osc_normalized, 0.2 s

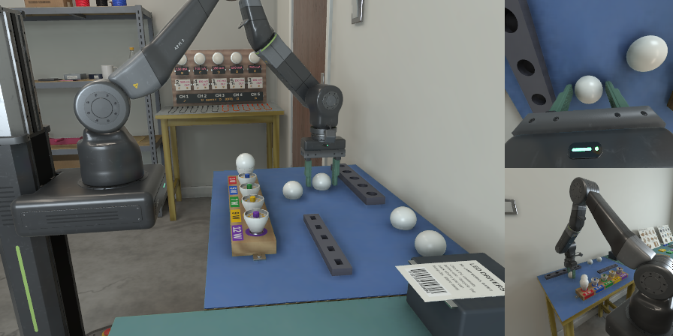R 601 35 820, 0 0 -100, -100 1 0, 63. Base. Camera 316 -899 1148, 10 95 -29, 99 -11 -2

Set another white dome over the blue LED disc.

[0.004, 0.001, 0.000, -0.004, -0.008, 0.000, -0.08, 0.000, 0.000, 0.000]
